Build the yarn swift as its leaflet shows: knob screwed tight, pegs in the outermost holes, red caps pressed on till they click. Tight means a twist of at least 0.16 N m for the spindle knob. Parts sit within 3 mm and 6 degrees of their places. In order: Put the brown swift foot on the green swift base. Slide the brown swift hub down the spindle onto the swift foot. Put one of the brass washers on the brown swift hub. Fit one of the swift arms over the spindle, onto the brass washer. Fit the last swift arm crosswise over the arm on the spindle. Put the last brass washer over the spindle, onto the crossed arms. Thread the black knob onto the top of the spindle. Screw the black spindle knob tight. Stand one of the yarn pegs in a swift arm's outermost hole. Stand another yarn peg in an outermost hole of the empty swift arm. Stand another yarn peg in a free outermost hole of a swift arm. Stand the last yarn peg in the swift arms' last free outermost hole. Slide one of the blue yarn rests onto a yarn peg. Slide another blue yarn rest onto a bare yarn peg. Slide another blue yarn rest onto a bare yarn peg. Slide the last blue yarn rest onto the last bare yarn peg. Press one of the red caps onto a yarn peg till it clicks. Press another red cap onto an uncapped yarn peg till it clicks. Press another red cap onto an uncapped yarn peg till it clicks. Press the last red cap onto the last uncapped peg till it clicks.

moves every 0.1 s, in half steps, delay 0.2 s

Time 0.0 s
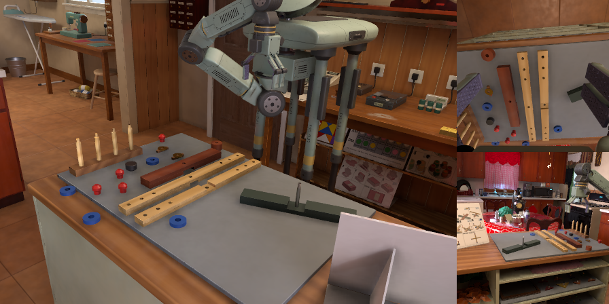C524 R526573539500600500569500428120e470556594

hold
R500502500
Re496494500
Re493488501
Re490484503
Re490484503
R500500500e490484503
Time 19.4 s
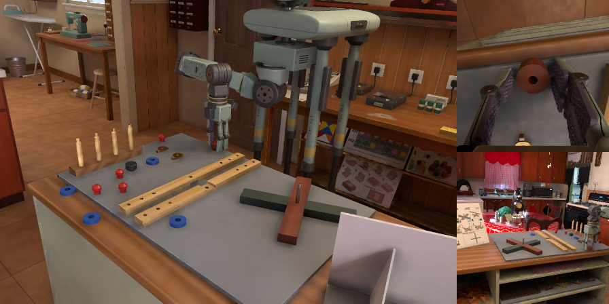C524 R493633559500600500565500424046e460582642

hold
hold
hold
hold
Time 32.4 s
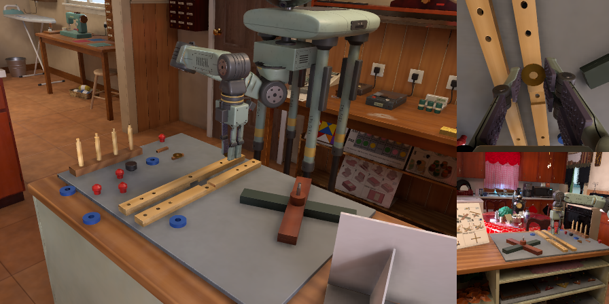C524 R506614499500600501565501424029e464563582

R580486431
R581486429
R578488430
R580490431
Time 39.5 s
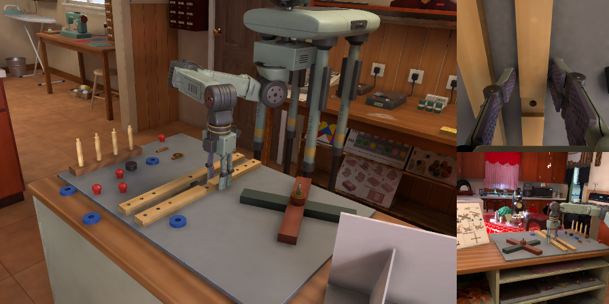C524 R496633494500600500575500434041e461578577

R500500500
hold
hold
R504484500
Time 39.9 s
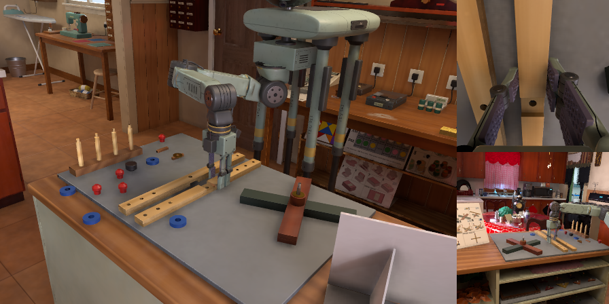C524 R496633494500600500575500434034e461578577

R510464496500502500500
R523448486500514500500
R540442477500528500500
R555442471499534502500
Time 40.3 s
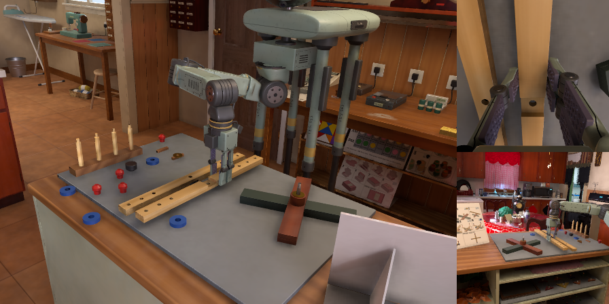C524 R497628493500600500573500432034e462576576

R561446467499536502500
R567450463497538501500
R572454460498538499500
R572460460498536499500
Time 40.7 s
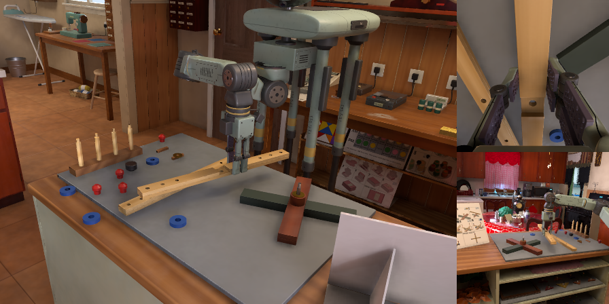C524 R509616486500600500552500415034e469568568

R572466460500536500500
R577472460500538500500
R578476456497538501500
R580482457497538501500e559502444
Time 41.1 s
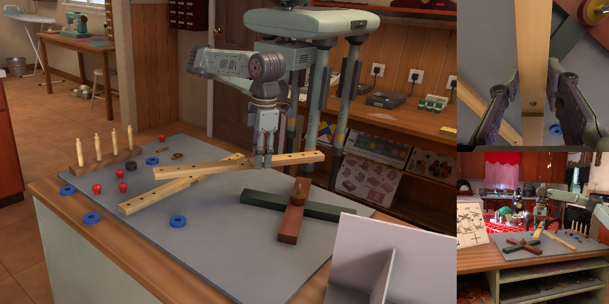C524 R525608477500600501526501403034e480562556

R580488457499538502500e565510442
R581496455500538500500
R578502456498536499500
R572510460497534501500
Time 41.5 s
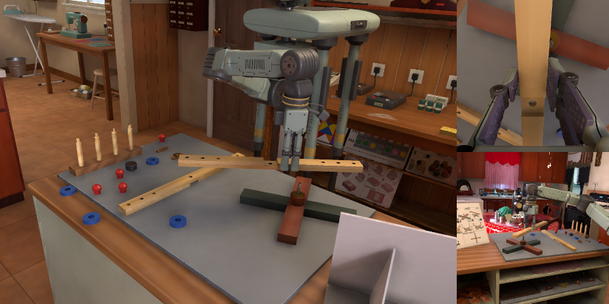C524 R543605468500600501496501400034e494561544

R561518467497530501500
R541522478498520499500
R522522489498510499500
R506514496
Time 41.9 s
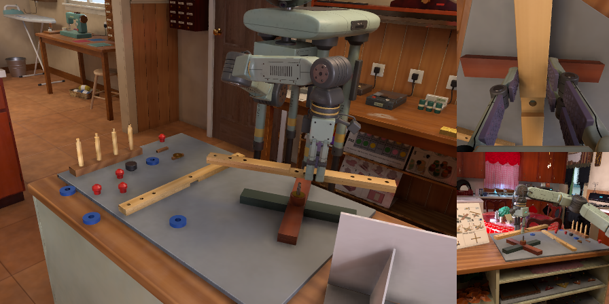C524 R558608460500600500472500404034e509562535

R500504500500500500500
hold
R500498500
hold
R500504500
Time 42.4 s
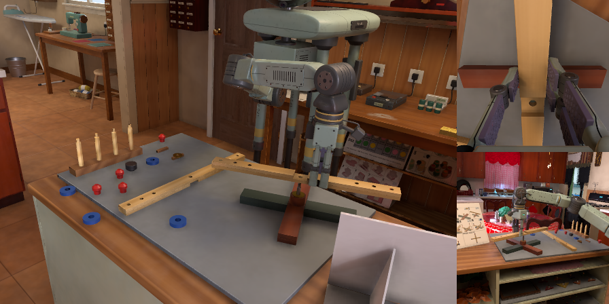C524 R559610459500600500469500405034e510564533

R499510502
R497518501
R498522499
R500520500
R500514500
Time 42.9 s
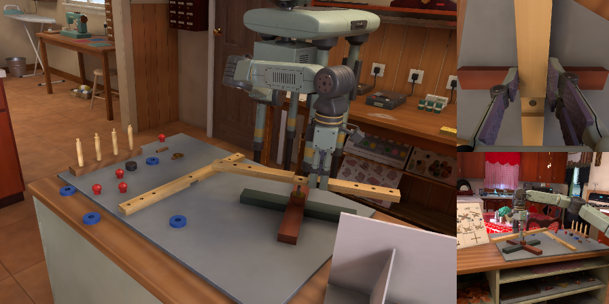C524 R559613459500600500469500405034e509565533

R500506500
hold
hold
R500512500
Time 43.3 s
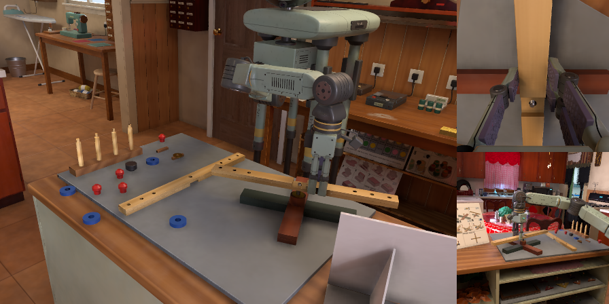C524 R559616459500600500469500405034e509566533

R500522500
R499522502
R500516500500502500515
R500508500500502500513
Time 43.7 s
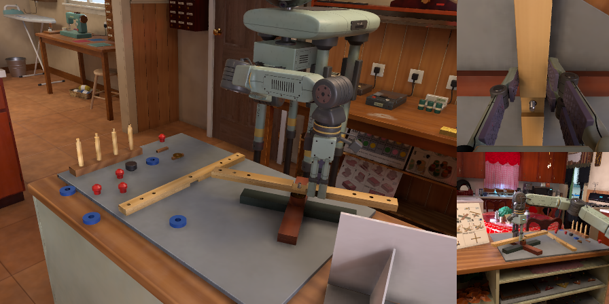C524 R559619459500600500469500405034e508567533

hold
hold
hold
hold
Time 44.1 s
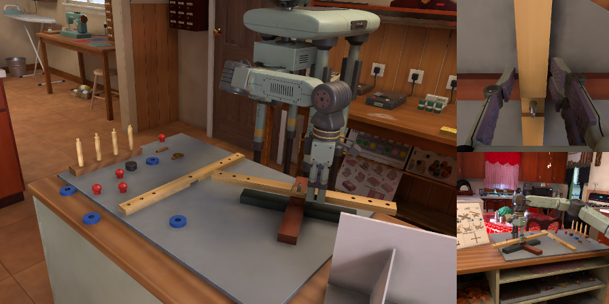C524 R559621459500600500468500405047e508568533

R500480500
R499460502500498500505
R493452506500496500500
R479454513500492500500
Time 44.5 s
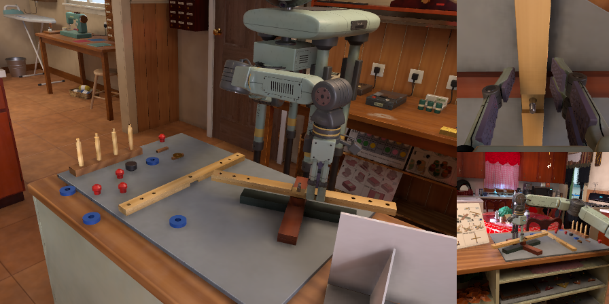C524 R559618459500600500468500405047e508567533

R459458522500484500500
R441466534500476500500
R425474545500468500500
R414480551502462501500
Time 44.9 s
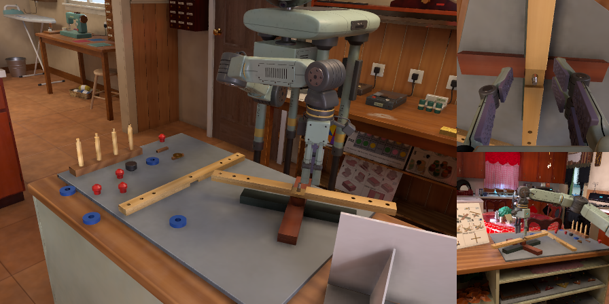C524 R553608463500600500477500403052e505563536

R411486554502462501500
R409492554502462501500
R408500556502462501500
R408506556503460499500
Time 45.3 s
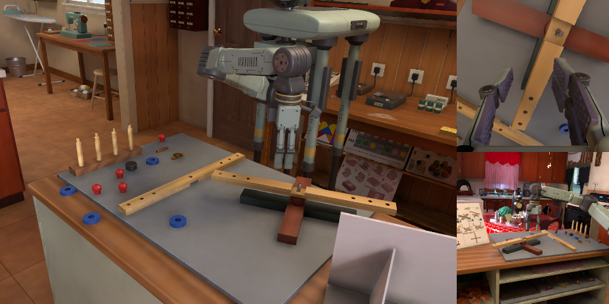C524 R534604474500600499505499400052e489561548

R408512556503460499500
R409516554502462501500
R409522554502462501500
R412526553502462501500
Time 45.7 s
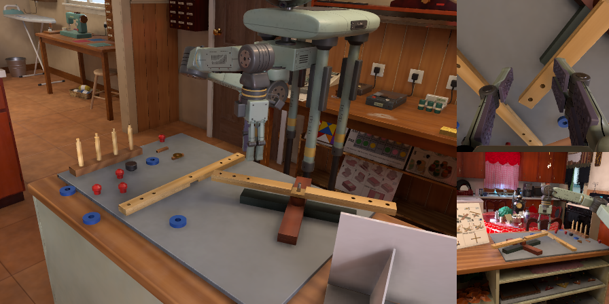C524 R514606486500600499534499406052e474564562

R412532553502460501500
R417536550500462500500
R425540545500466500500
R437540537502470501500e480512554
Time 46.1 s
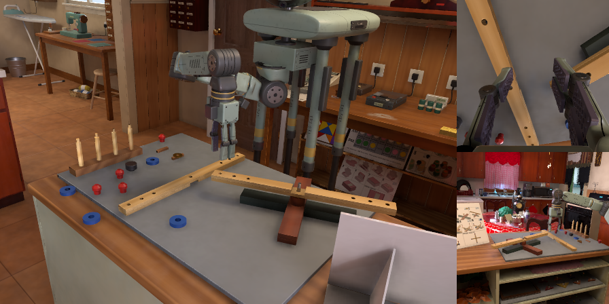C524 R495612498500600499560500420052e463571578

R460536523502480501500e492488540
R480528511502490501500e497490523
R494514504
hold
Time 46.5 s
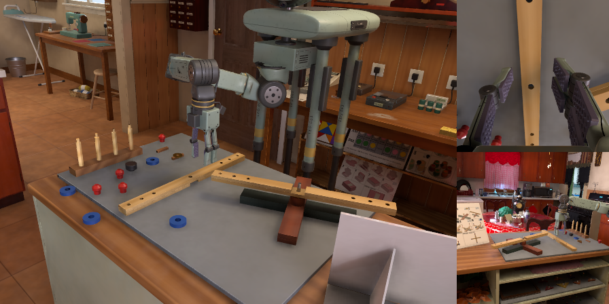C524 R483620505500600500574500433052e458574590

hold
R502518501
R500538500
R500548500
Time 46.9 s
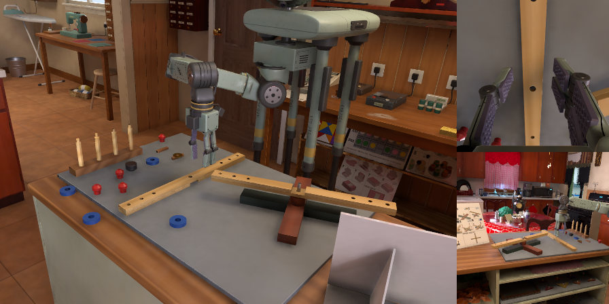C524 R483621505500600500575500434052e458574591

R500546500
R500536500
R498522499
hold
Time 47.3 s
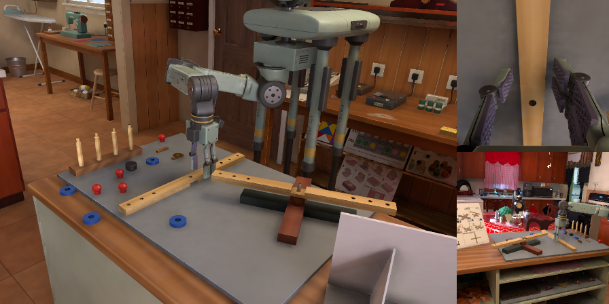C524 R483632505500600500575500434052e457578591

hold
R502500501500500500460
R500500500500500500460
R500500500500500500460
